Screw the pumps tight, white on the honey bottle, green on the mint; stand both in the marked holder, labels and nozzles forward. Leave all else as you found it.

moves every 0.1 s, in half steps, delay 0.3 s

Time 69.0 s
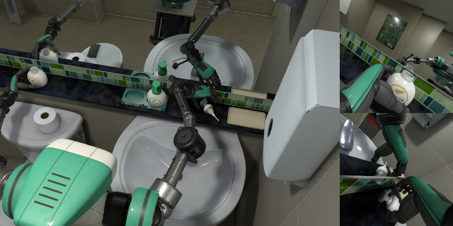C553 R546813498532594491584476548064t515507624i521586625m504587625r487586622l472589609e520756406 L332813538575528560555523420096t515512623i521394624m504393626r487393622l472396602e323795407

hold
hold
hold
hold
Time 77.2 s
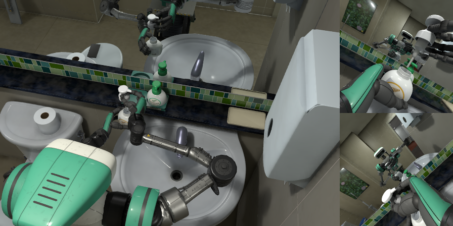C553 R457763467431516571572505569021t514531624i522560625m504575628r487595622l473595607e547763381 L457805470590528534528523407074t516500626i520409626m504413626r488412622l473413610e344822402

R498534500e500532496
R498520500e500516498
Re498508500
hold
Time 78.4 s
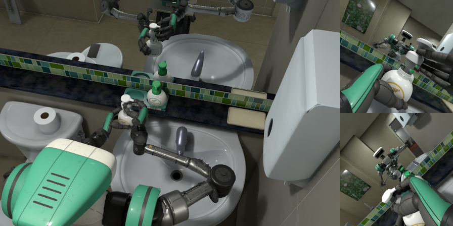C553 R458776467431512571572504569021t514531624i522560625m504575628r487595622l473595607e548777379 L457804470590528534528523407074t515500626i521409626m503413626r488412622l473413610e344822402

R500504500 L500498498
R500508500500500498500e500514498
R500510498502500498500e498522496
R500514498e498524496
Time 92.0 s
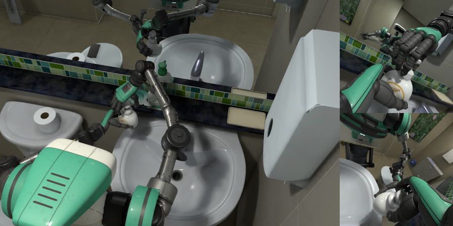C553 R456788469500600500413500450060t515510624i521584625m504585626r487585622l473586609e507760412 L457805470594529517511521403072t516500625i520411626m504414625r487415621l473413610e337812407

Rt500510498i500495499m500497498r500498500l500497500 L500496498
Rt502524494i499489497m500494497
R500500500500504500500t503533489i499481495m500489497
R498500500500520500500 L500498498500492500500
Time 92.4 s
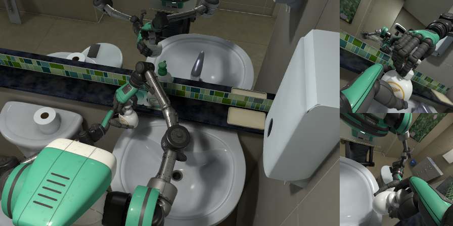C553 R456790470500600500413500450042t515518625i521574626m504575626r487570622l473572609e507761412 L458805470595527517512520403072t516499625i520411626m503414625r487415621l473413610e337813407

R498500500500542500500t503532490i499478495m500486497r500497500l500498500e548502484 L500498496500484500500
R500500500500570500500 L503498494502474500500e531534490
R500500498500592500500 L505496495502464500500t500465498r501504500
R500500498502602500500t502532489e587494448 L505496493502460500500
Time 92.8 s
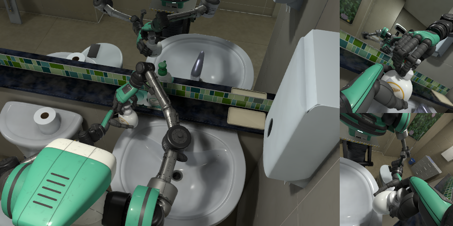C553 R456790470500600500410500456039t515522624i521575625m504576625r487571622l473572609e509761411 L457805470594527519514520403072t516499625i520411626m503414625r487415621l473413610e338813406

R500500500502604502500 L505496493502460500500
R498500502502602502500 L503496492502460500500e570538488
R496500502502600502500 L503496492502460500500e571534492
R496500502500600502500 L503496494502460500500e573528492
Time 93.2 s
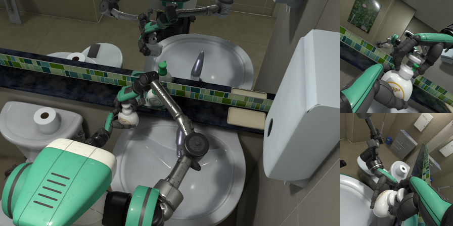C553 R456791470502600500402501517039t516521624i521575626m503575626r487568622l473570609e526761402 L457805471587527541536520409072t516499626i520411626m503413625r487414621l473413610e347822403

R498500504500600502500 L505496495502460500500
R498500504502600500500e473448507 L505496493502460500500
R500500504502602498500 L505498493500460500500t501466498i500514501r501506500
R499500506500606498500t503534489i499481495m501489497 L505496493500460500500
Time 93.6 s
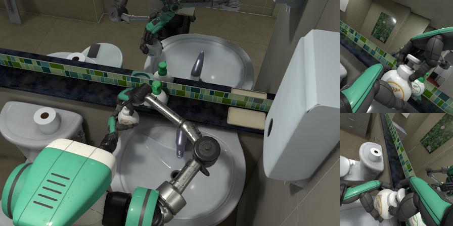C553 R455791470500600500440501580039t515520624i521574626m503574626r487568622l473570609e533753395 L457805471572527564561520424072t515499625i520411626m503413625r487414621l473413610e362829401

R499500506500604500500e425466536 L505498495502460500500
R500500504502586498500 L505498495502466500500
R502500504502564498500 L505496495500476500500
R502498502500538498500t509534489i499482495 L503494494500486500500
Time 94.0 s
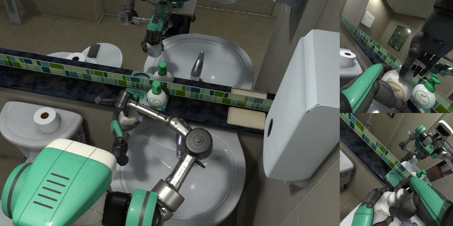C553 R455791470500600499512501599039t514520624i521573625m503574626r487568622l473570609e525744399 L457805471549527583581520445072t515499625i521410626m503413625r487414622l473413610e378832399

Rt513534489m501487496r501497499
R500498500500504498500t516534489r501496499
L498498496502498500500t503465498
Rt517535489r500497499
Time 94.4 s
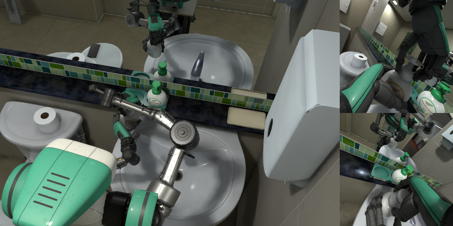C553 R455791471499600500555500583038t506521623i522572625m504576626r487568622l473570609e514740404 L457805471535527590589520460072t514499625i521411626m503413625r488414622l473413610e388831399

R500500502
R500498502500510500500t517535488r500499499 L500498496502494500500
R500498502500522500500 L500498498502490500500
R500498502500526498500t517536488r500498500 L502498498500488502500
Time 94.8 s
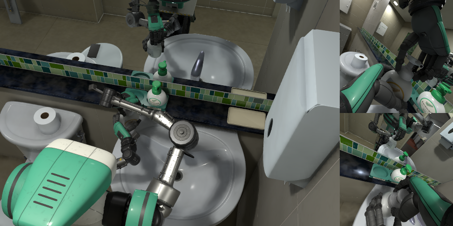C553 R455791471500600500557500582038t508520623i522572625m505575626r488567622l473570609e514740404 L457805471534527590590520460072t514499625i521411626m503413625r488415622l473413610e388831399

R500498502500528498500 L502498496500488502500e519492506
R500498500500528500500t519536487m499488496r500497499 L500498496502488500500t503465498r500505499
R500498500498528500500r500499500 L500498496502488500500e514488514
R500498502498520500500 L500498496
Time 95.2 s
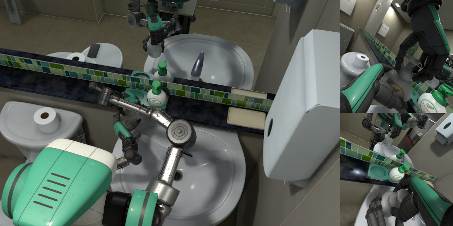C553 R455791471500600501566500576038t509520624i522572625m505575626r488567621l473570609e511740405 L457805472530527592591520464072t515500625i521411626m504413625r488415622l473413610e391831399

Rt521536487m499487497 L500498496500492502500
hold
R500498498500506498500 L500498496
hold
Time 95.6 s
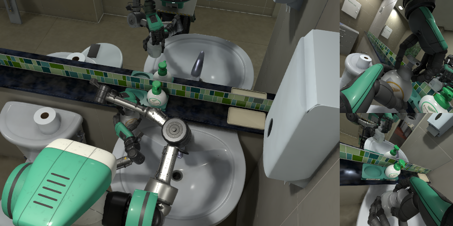C553 R455791471500600500576500565038t508520623i523572625m505576625r487567622l473570609e507740406 L457804472526527593593520469073t515500625i521411626m504414625r487415621l473413610e392829401

Rt518531491i497484496m500489497r500500499 Lt504464498r500504500
Rt509513498i498494499m500495499r500500499
R500496502498504500500t500499500i500501500m500501500r500501500
Rt501499500l500501500
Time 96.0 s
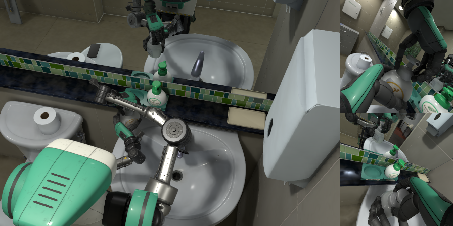C553 R455791471500600501576499565038t509521623i523572625m504576626r487567622l473570609e507740406 L457804472525527593593520469073t515500625i521411626m504414625r487414621l473413610e393829401

R500498500500502500500t502499500i500502500m500502500r500502501l500503500 L500500498502496500500
R501486494500492500500t502499500i500503500m500502500r500503500l500504500 L498498500502502500500
R501472490498480500500t503497500i500505500m500504500r500505500l500506500 L498498502502508500500
R503462494498474500500t505490500i499510500m500509500r500514500l500513500 L498498502502510502500
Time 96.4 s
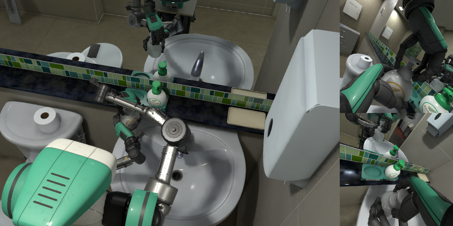C553 R455790471500600500576500564042t506518623i523573626m504577626r487568622l473570609e507740407 L457804471524527593593520470072t516500625i521411626m504414625r487415622l473413610e393829401

R502460498500474500500t505488501i499512500m500512500r500517500l500516500e518480484 L498498500502508502500
R502466500500484500500t505492501i499508500m500508500
R500474500i499504500m500502500 L500500500500502500500
R500486500t502500500m500498499
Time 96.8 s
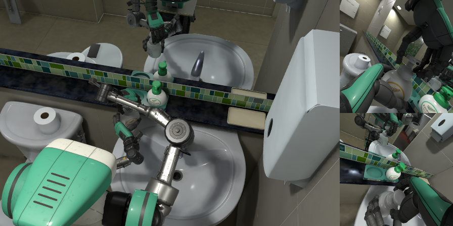C553 R456785470500600500568500574052t510514623i523579626m504582626r487575622l472578610e511738405 L457804472528526592592521466072t516500625i521411626m504414625r487415622l473413610e390829401

R500494500 L498498500
Lt501465498
hold
Rt500502500m500498500r500498500l500498500
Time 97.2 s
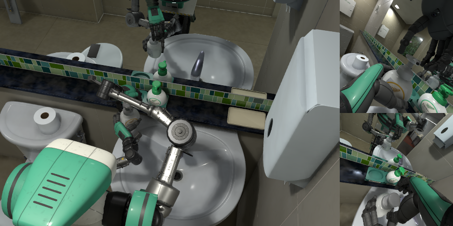C553 R456780470500600500562500578067t514506624i521587626m504588626r487588622l472590609e512736403 L457805472530526592591522464072t516500625i521411626m504414625r487415622l473413610e389830401

Rt500508500i500494499m500493500r500493500l500492500
R500498496t500513500i500489499m500488500r500488500l500487500
Rt500512500i500488500m500488500r500488500l500488500 L500498500500500502500
Rt500510500i500488500m500489500r500489500l500495500
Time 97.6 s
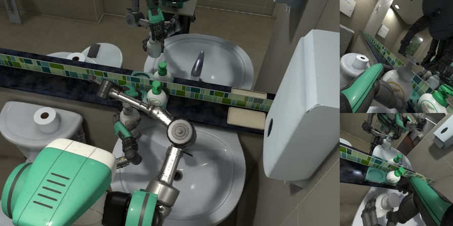C553 R456780470500600500562500578066t515506624i521587626m504587625r487588622l472589609e512736403 L457805472530526592591522464073t516500625i521411626m504414625r487415622l473413610e389830401

R500500498t500504500i500496500m500495500r500495500l500495500
Rt500502500i500495500m500496500r500496500
Rt501508498i500496499m500498499r500496500l500494500
Rt502521495i499489498m500495499
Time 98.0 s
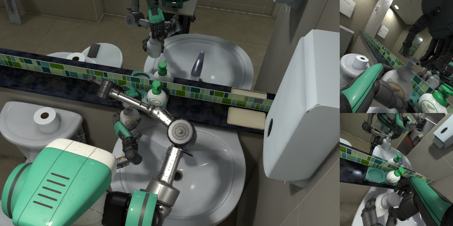C553 R456780470500600500562500578039t515520624i521574625m504573625r487574622l472576609e512736403 L457805472530526592591522464073t516500625i521411626m504414625r487415622l473413610e389829401

Rt503530490i499484496m500493497 Lt500465498
Rt502526492i499485497
R500498500500508500500i499483496m500490497r500497500l500498500 L500498500500496500500
R500498500500516500500t502522494i499484496 L500498498502494500500
